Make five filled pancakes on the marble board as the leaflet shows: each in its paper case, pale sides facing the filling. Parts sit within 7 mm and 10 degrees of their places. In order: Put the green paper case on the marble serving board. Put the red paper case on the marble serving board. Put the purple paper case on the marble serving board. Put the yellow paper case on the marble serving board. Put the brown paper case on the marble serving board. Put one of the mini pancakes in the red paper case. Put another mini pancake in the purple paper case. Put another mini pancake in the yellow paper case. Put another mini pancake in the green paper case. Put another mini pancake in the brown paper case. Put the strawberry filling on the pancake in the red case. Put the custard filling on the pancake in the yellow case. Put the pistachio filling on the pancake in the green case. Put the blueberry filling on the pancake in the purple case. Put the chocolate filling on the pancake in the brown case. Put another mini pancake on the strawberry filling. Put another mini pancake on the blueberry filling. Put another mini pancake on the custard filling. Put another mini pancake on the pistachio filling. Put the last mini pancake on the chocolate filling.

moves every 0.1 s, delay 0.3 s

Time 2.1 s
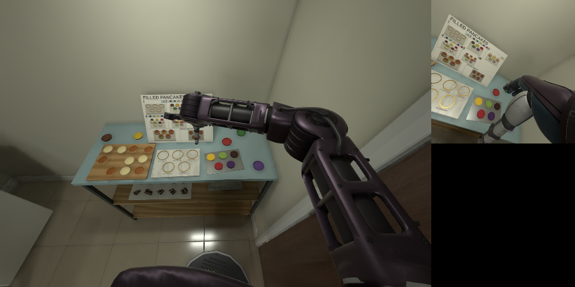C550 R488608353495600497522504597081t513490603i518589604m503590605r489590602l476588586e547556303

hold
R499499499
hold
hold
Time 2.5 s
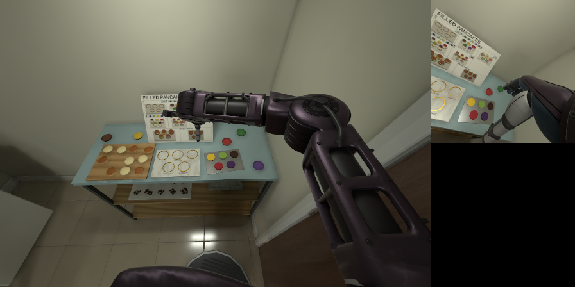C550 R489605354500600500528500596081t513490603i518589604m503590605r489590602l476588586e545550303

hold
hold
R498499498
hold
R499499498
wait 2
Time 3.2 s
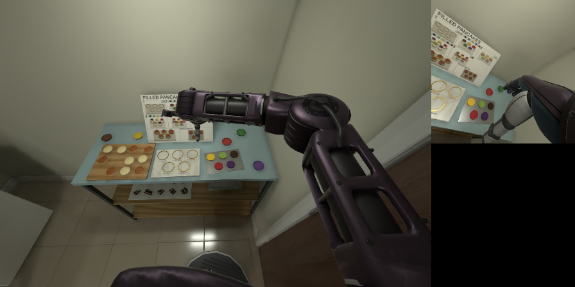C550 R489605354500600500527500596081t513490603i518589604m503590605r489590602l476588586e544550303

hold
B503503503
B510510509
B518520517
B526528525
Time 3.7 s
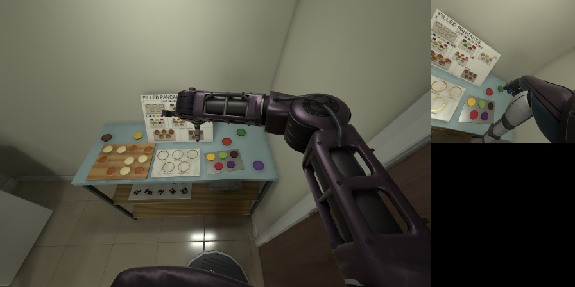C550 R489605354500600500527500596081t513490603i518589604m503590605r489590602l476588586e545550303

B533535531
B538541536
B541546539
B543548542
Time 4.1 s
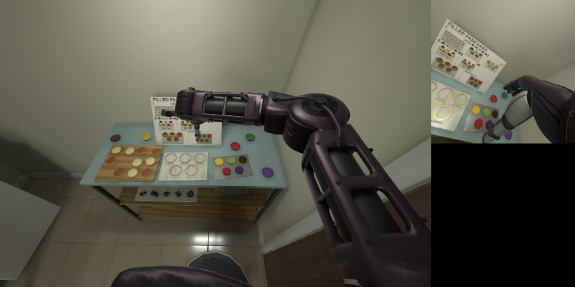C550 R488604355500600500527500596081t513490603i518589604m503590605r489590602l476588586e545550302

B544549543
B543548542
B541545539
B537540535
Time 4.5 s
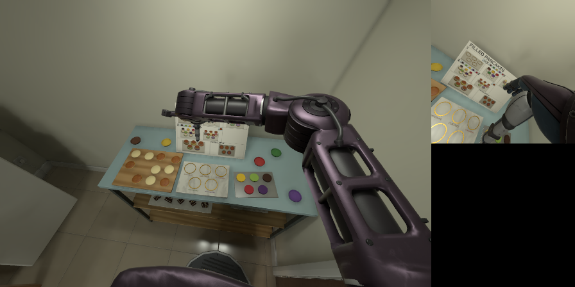C550 R489605354500600500527500596081t513490603i518589604m503590605r489590602l476588586e547550299

R500499497 B531534530
B524526523
B517518516
B509509508
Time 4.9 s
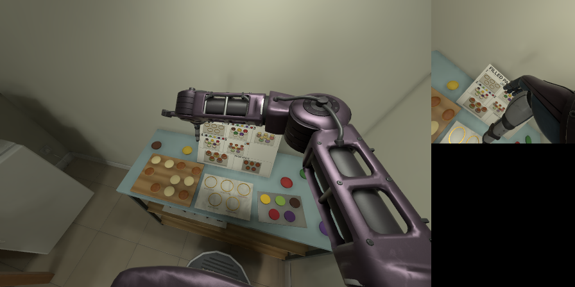C551 R489605353500600500527500596081t513490603i518589604m503590605r489590602l476588586e547550299

hold
hold
hold
hold
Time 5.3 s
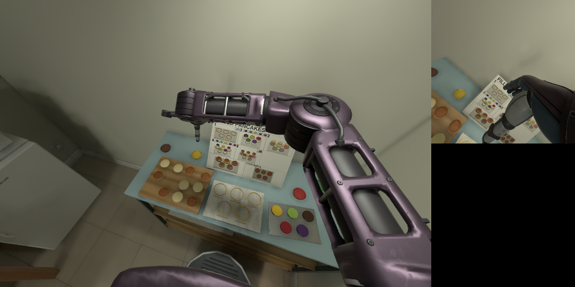C551 R489605353500600500527500596081t513490603i518589604m503590605r489590602l476588586e546550302

hold
hold
hold
hold
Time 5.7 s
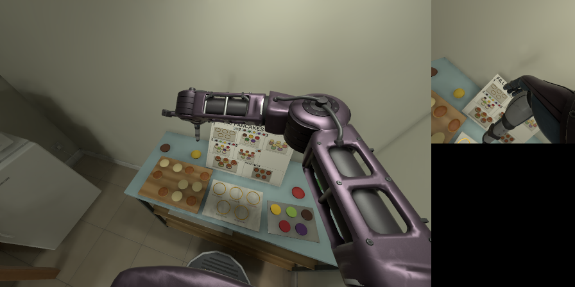C550 R489605354500600500527500596081t513490603i518589604m503590605r489590602l476588586e544550304

hold
R499501499
R499504499e500504500
R499508499e500508500
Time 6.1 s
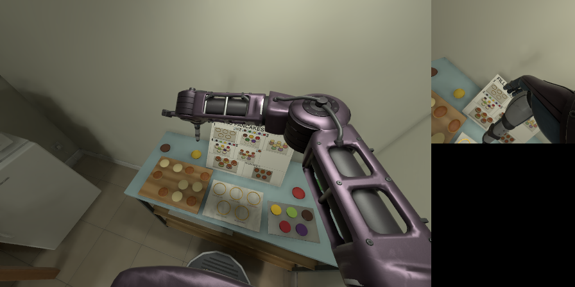C550 R489605354500600500527500596081t513490603i518589604m503590605r489590602l476588586e544550303

R500512499e500513500
R500516499e500516500
R500520499e500521500
R499522499e500524500
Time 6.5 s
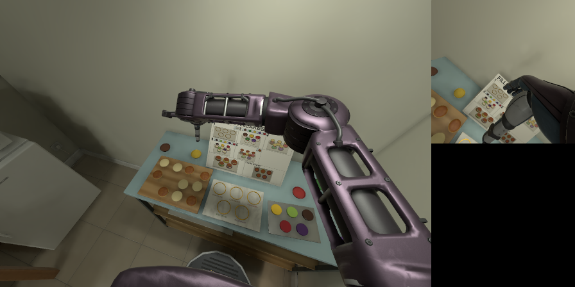C550 R489606354500600500527500596081t513490603i518589604m503590605r489590602l476588586e544550303

R499527499e500527500
R499527499e500525500
R499523499e500522500
R499518499e500519500
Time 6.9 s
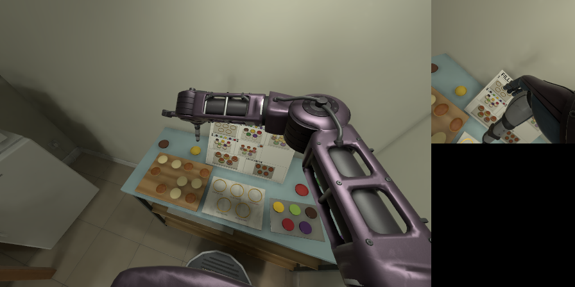C550 R489605354500600500527500596081t513490603i518589604m503590605r489590602l476588586e544549303

R500517499e501518500
R500517499e501518500
R500518499e500518500
R499515499e500515500
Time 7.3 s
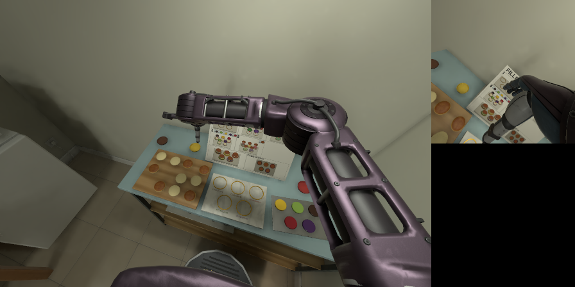C550 R489607354500600500527500596081t513490603i518589604m503590605r489590602l476588586e544551303

R499514499e500514500
R499514499e500515500
R499516499e500516500
R499516499e500516500
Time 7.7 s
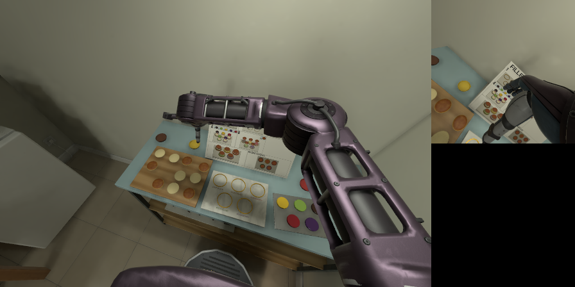C550 R489607354500600500527500596081t513490603i518589604m503590605r489590602l476588586e544551303

R500516499e501517500
R500517499e501518500
R500517499e501518500
R499518499e500518500
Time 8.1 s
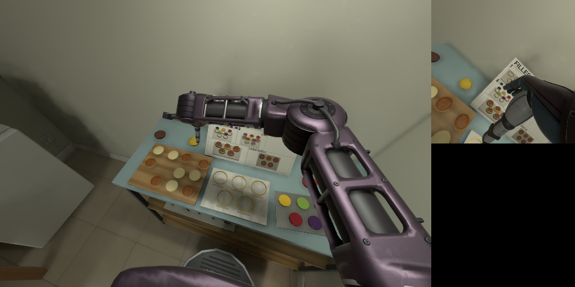C550 R489607354500600500527500596081t513490603i518589604m503590605r489590602l476588586e544551303

R499517499e500517500
R499516499e500516500
R499515499e500516500
R499517499e500517500
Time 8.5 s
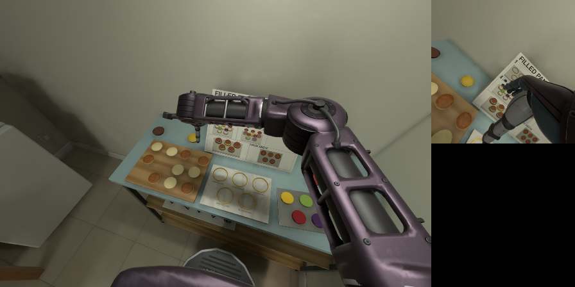C550 R489607354500600500527500596081t513490603i518589604m503590605r489590602l476588586e544551303

R500517499e501518500
R500517499e501518500
R500517499e501518500
R499518499e500517500
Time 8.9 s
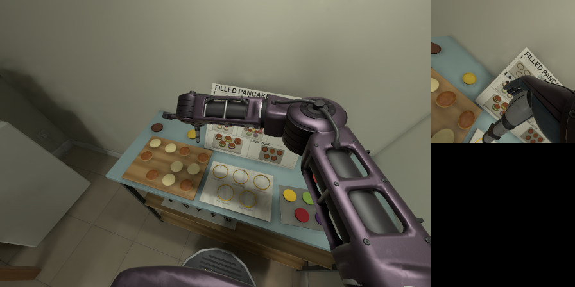C550 R489607354500600500527500596081t513490603i518589604m503590605r489590602l476588586e544551303

R499516499e500516500
R499516499e500516500
R500516499e501517500
R500517499e501518500
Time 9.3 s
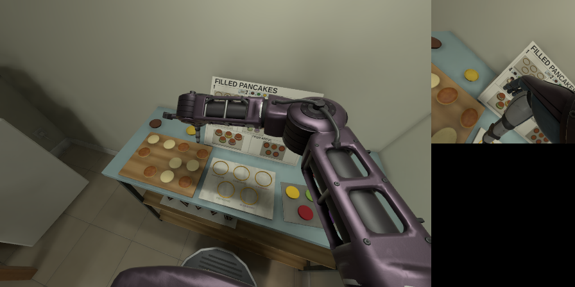C550 R489607354500600500527500596081t513490603i518589604m503590605r489590602l476588586e544551303

R500517499e500518500
R499516499e500516500
R499515499e500515500
R499515499e500516500
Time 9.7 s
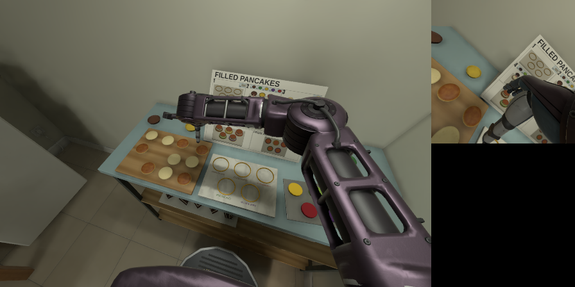C550 R489607354500600500527500596081t513490603i518589604m503590605r489590602l476588586e544551303

R499516499e500516500
R500515499e500516500
R500514499e501515500
R500512499e501514500
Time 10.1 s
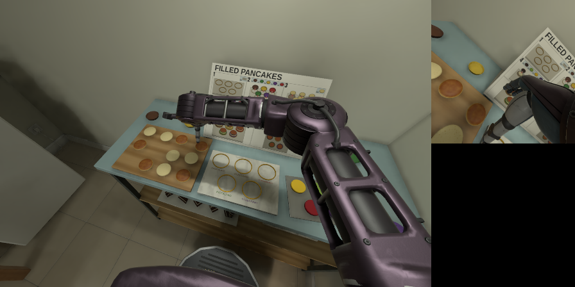C550 R489607354500600500527500596081t513490603i518589604m503590605r489590602l476588586e544551303

R499509500e500511499
Re499506500
hold
hold
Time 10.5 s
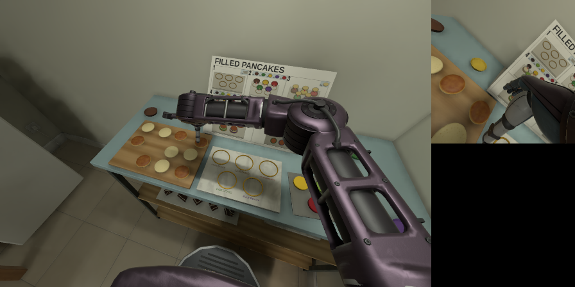C550 R489607354500600500527500596081t513490603i518589604m503590605r489590602l476588586e545551303

hold
hold
R506501498t500503501i500497501m500496500r500497500l500498501
R514501497t500505501i500495501m500495500r500495500l500497502
R526500496500501500500m500495500r500495500
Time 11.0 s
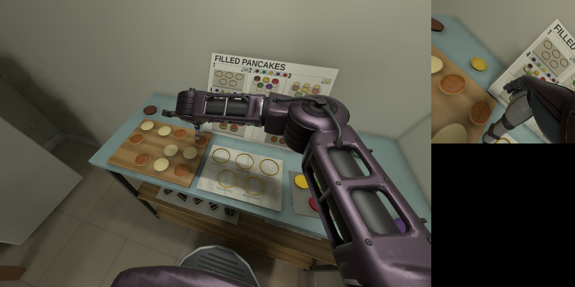C550 R489605354500600500527500596081t513490603i518589604m503590605r489590602l476588586e544551303

R535500494t500504501i500497500m500499500r500496500l500498501e530488496
R544501492500502500500t500508501i500497501m500498500l500498501e537477492
R550501488t500501500i500499500m500499500e538467488
R553501486500502500500t500506501i500497501m500498500e539470485
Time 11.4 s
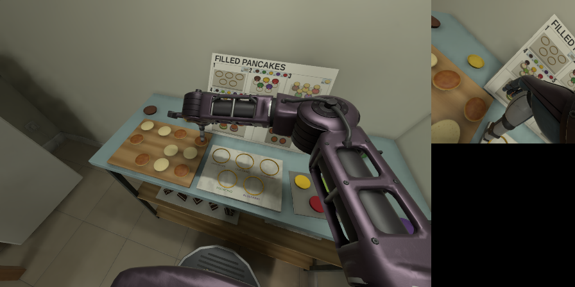C550 R495606353500600500528500596078t513494604i518584605m503585605r490585602l476585587e550551303

R553501484500502500500t500512501i500493501m500496500e542481482
R553501483499502500500t500498499i500501499m500499500e541482479
R552501482499502499500t500494499i500503499e539485477
R552501482499502499500e540490474
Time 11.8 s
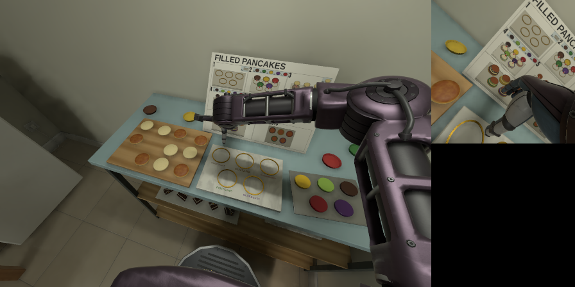C550 R514606349500600501530499595072t513498605i518582606m503584605r490583602l476584588e566539298

R552501482500502500500e542500471
R552502482500502500500e542505468
R552502482
R552501483499502499500
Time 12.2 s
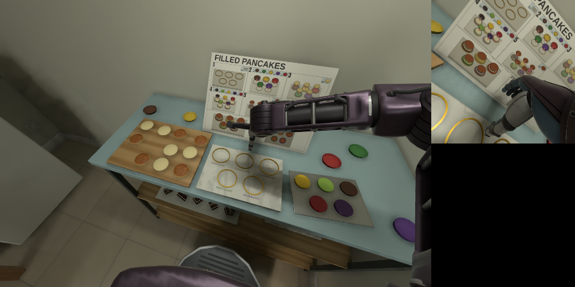C550 R536606343500600500532500595072t513497605i518582605m503582605r490583602l476583588e583534289

R551501484
R552501486500502500500
R553501488500502500500e528512458
R554501490500503499500e522512462
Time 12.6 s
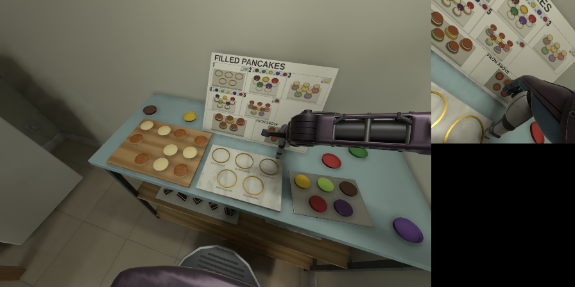C550 R558607336500600500535500594074t513496605i518583605m503582605r490583602l476583588e599536275

R554502493
R554501497500502500500e514512469
R554501500500502500500
R555501503500502500500
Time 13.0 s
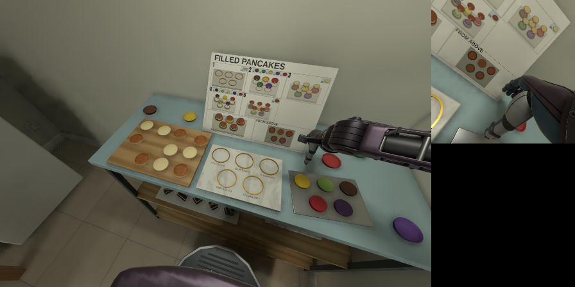C550 R580608331500600500537500593074t513496605i518583605m503582605r490583602l476583588e611540258

R554500507500502499500
R552500512500502499500
R551501516500502499500
R549505520501502500500
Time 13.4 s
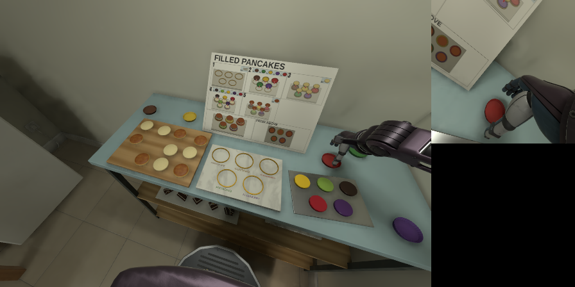C550 R603609331499600500540501592074t513496605i518583605m503582605r490583602l476583588e615544248

R546510522501502500500
R537515520
R526517516
R514516511
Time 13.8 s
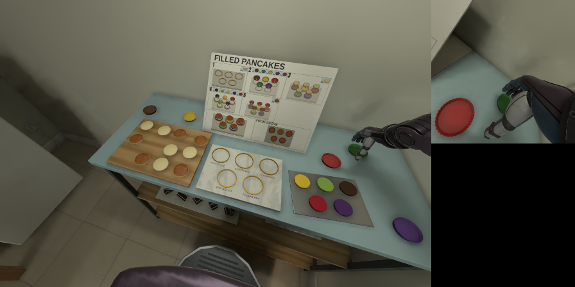C550 R625610337499600500542501591074t513496605i518583605m503582605r490583602l476583588e614546251

R506513506500501499500
R501509502
R499505500
hold
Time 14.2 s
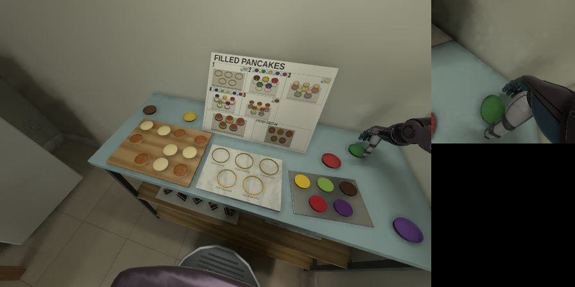C550 R637616344499600500543501590074t513496605i518583605m503582605r490583602l476583588e610552261

hold
hold
hold
hold
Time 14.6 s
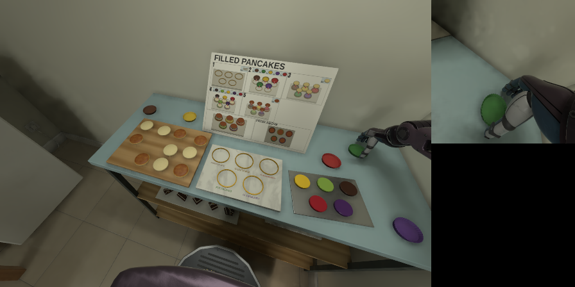C550 R638619344499600500544501590074t513496605i518583605m503582605r490583602l476583588e609554262

R498498500
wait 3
R498502500
R498506500e498500503
R498508500
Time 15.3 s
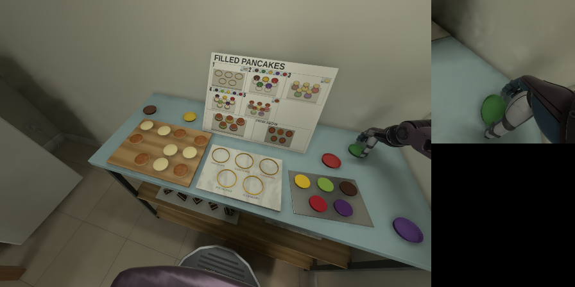C550 R638619345500600500544501590074t513496605i518583605m503582605r490583602l476583588e609554263

R498507500
R499506499
R499504499
hold
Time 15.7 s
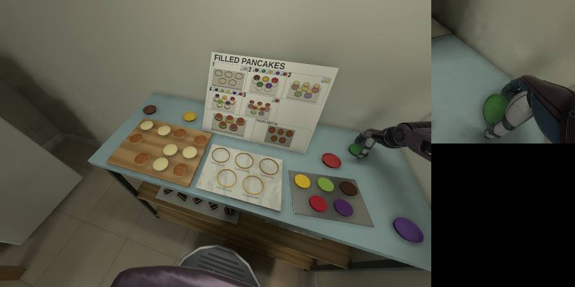C550 R637621345500600500544501590074t513496605i518583605m503582605r490583602l476583588e609554264

hold
hold
Rt500504500i500495500m500495500r500495500l501493503
hold
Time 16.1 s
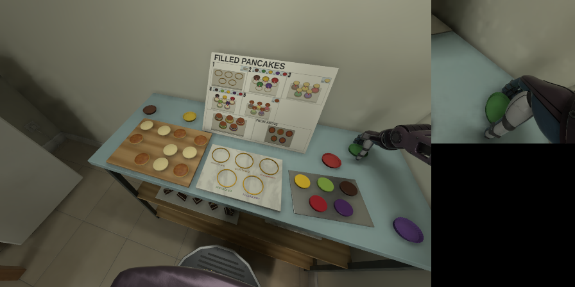C550 R637623345499600500544500590074t513496605i518583605m503582605r490583602l476583588e608555264

Rt500504500i500496500m500495500r500495500l500497501
Rt500503500i500496500m500496500r500495500l500498501
Rt500503500
R499499499t500503500m500498500r500498500
Rt500504500
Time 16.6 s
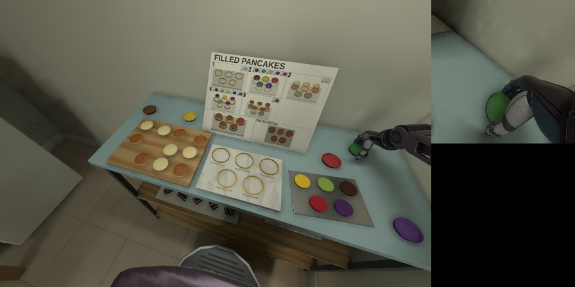C550 R637623345499600500544501590064t513500605i518578605m503577605r490578602l477578591e608555264

Ri500499500r500496500l500495501
R499498499i500498500m500498500r500495500
R499497499t500503500i500497500m500497500l500496500
R498495499r500497500
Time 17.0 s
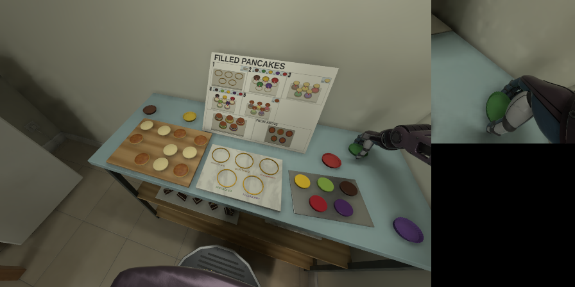C550 R638623345499600500544501590060t513503605i518575605m503576605r490575602l477576591e608555264

R498493499t500504500l500499500
R499491499
R499490500
R498492500
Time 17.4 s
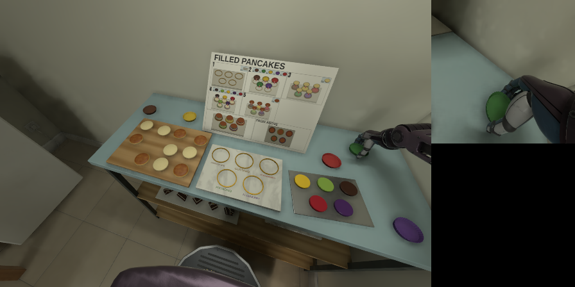C550 R637622345499600500544501590059t513503605i518574605m503575605r490570602l477571592e609555264

hold
R499498499
hold
hold
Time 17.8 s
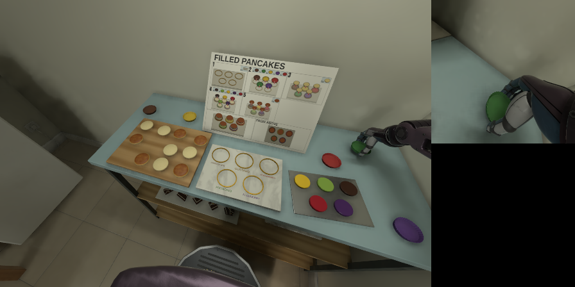C550 R637619345500600500544500590059t513503605i518574605m503575605r490570602l477571592e609553263

R494494496500498500500
R487488493500496500500
R476486487501492500500
R465490481500488500500
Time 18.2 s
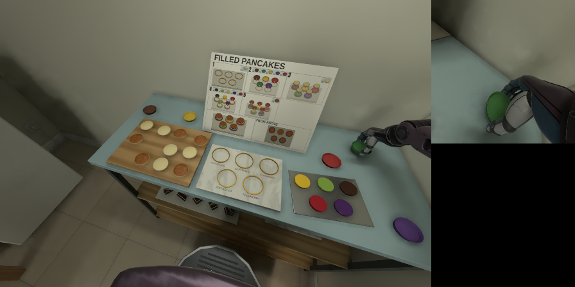C550 R637619345499600500544501590059t513503605i518574605m503575605r490570602l477571592e609553263

R455494477500484500500
R448497477500481500500
R444499477500480500500e507496477
R443500479500480500500e504495485
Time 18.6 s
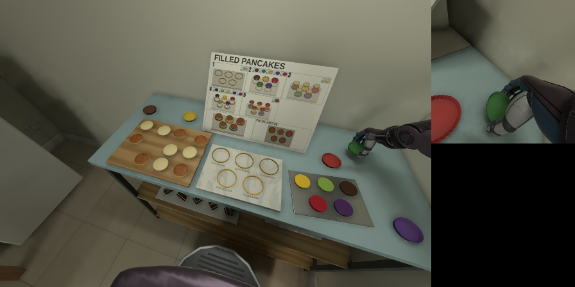C550 R627614339500600500532500595059t513503605i518574605m503575605r490570602l477571592e613549255

R442501481499480501500
R441500483499480501500
R441499485499479501500
R440500486500479501500
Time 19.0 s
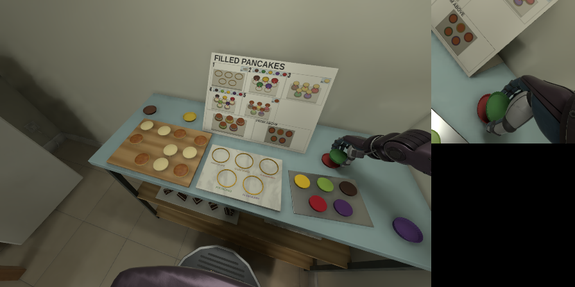C550 R605614330501600501504499600059t513503605i518574605m503575605r490570602l477571592e616547246

R440500487500480501500
R440500489500480500500t499504500e495497517
R440500490499480500500e492496524
R441500491499480500500e491496526
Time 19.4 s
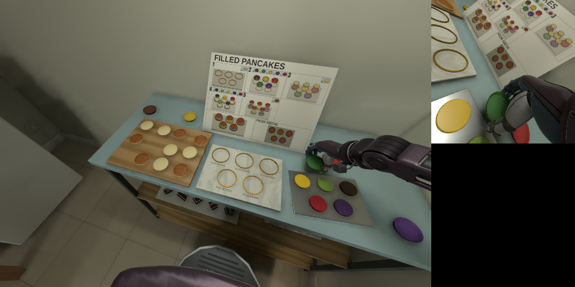C550 R581614324500600501476500597059t513503605i518574605m503575605r490570602l477571592e616547245

R441500491500480501500e488498529
R441500492500480501500
R440500493500480500500t499503500i500499500
R441500493500481500500
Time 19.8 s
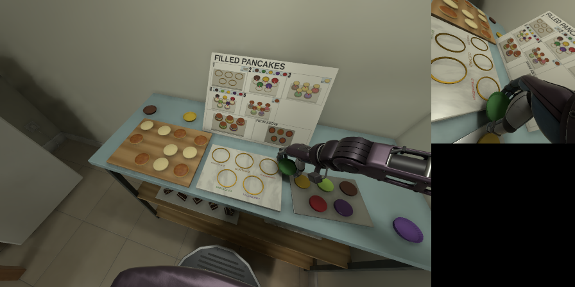C550 R557614320501600500449500586059t513503604i518574605m503575605r490570602l477571592e613546254

R441500492500481501500
R442500492500481501500t500503500r500500499e470497538
R449501493500483500500t501502500
R458502494500486500500
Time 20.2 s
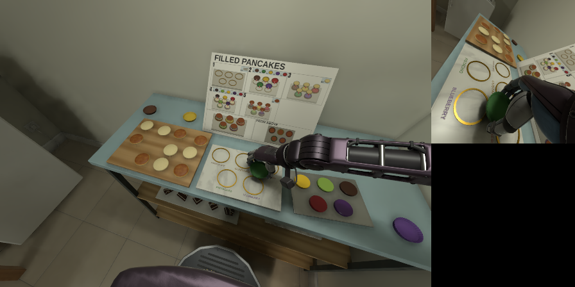C550 R533614317500600500427500569059t512503604i518574605m503574605r490570602l477571592e606545269

R470505495500490500500i500500501m500499500r500500501
R480507497500493501500t500501500i500501500
R490508498
R496508499t500504501i500498500m500498500
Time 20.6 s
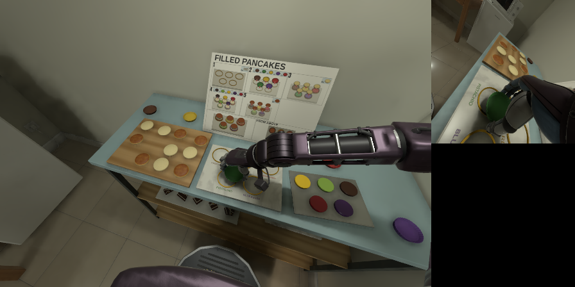C550 R514615314500600500414500551059t513502604i518574605m503574605r490570601l477571592e594545283

R499506500t500505501
Ri500497500l500499500
R499501499t500505500m500497500
hold
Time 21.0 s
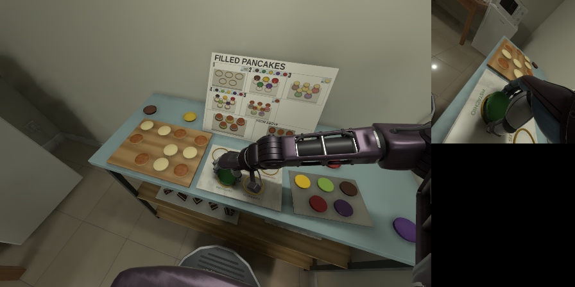C550 R510618314500600500412500547059t513503605i518574606m503574605r490570602l477571592e590548286

hold
R499500500
hold
hold
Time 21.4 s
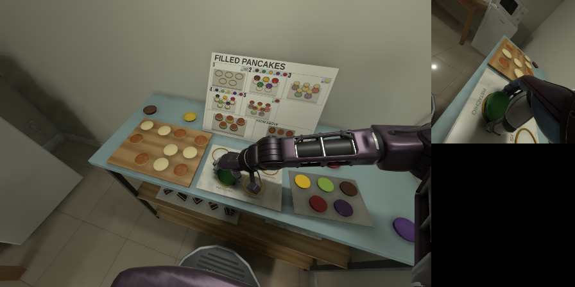C550 R510619313499600500412500547058t513503605i518573605m503574605r490570603l477570592e590549286

Rt499504500i500499500m500498500
R500500500t499503500
R500501500
hold
R499500499t500502500i500499500
hold
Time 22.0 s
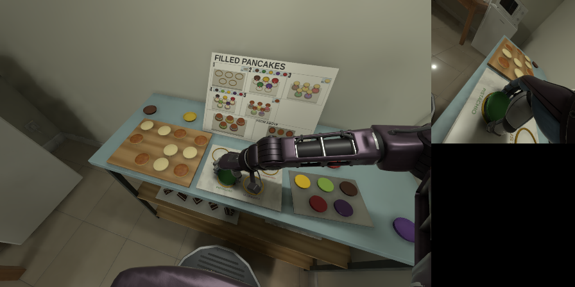C550 R511619314499600500412500547058t512503604i518574605m503574606r490570603l477570592e590549286

hold
Rt500501500m500499500
Ri500501500m500501500
Rt500498500i500502500m500503500r500502500l500502500
Rt500496500i500505500m500505500r500505500
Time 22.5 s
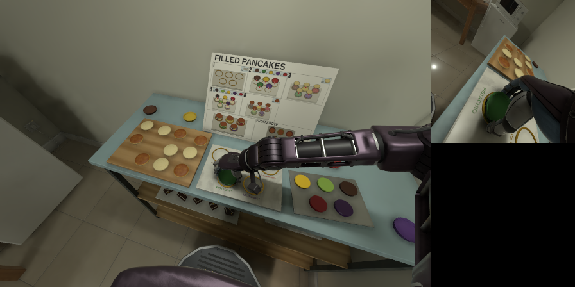C550 R511619313499600500412500547059t512502604i518574605m503574606r490570603l477570592e590549286

Rt500492500i500508500m500508500r500512500l500511497
Rt500495500m500506500l500511497
hold
Rl500504498
R498499500
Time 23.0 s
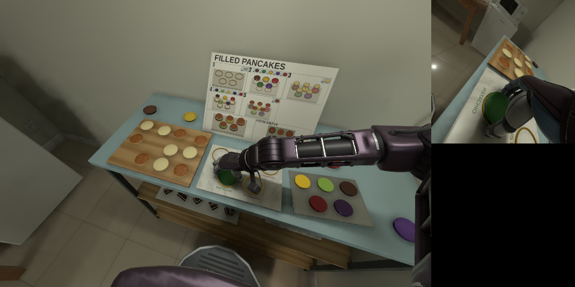C550 R511619313500600500412500547072t512496604i518581605m503581606r489579603l477576591e590549286

R498497500
R499494500
R499490499
R505487500
R515483503
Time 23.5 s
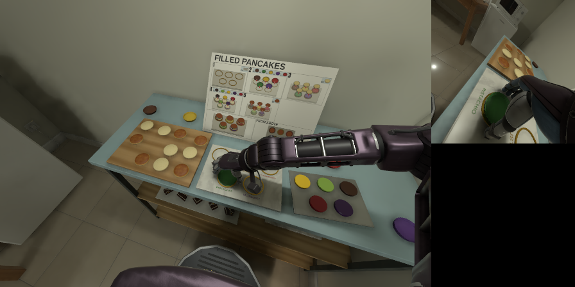C550 R510619314500600500412500547074t512496604i518583605m503582606r489583603l477580590e590548286

R530485505500501499500
R545490506500502499500
R554496507500503500500
R557499507
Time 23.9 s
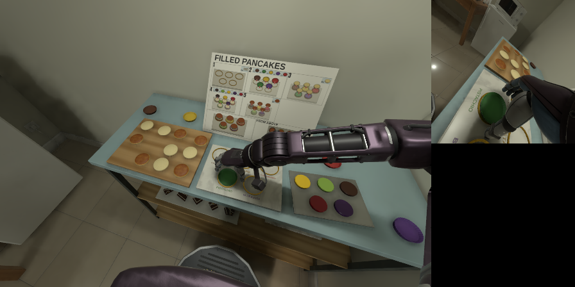C550 R514614314500600500412500547074t512496604i518583605m503582606r490583603l477580590e592544284

R558500506500502500500
R557500506500502499500e523510465
R557500506500503499500e519509467
R557500507
